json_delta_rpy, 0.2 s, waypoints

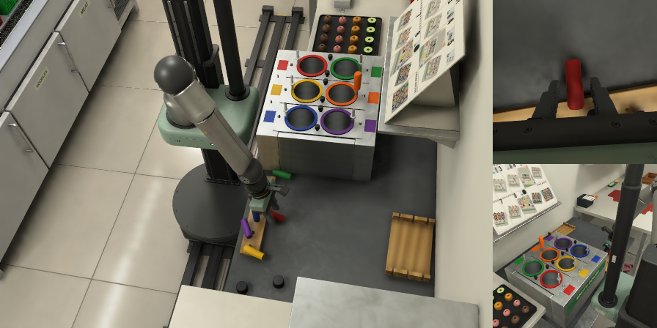R 348 347 33, 2 24 -97, 99 -11 0, 40. Base. Camera 1207 606 1501, -56 -21 -80, -21 97 -11

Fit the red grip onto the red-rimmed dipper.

{"arm": {"position": {"x": 0.0, "y": -2.4, "z": -6.4}, "rotation": {"roll": 0.0, "pitch": -0.1, "yaw": 0.0}}}
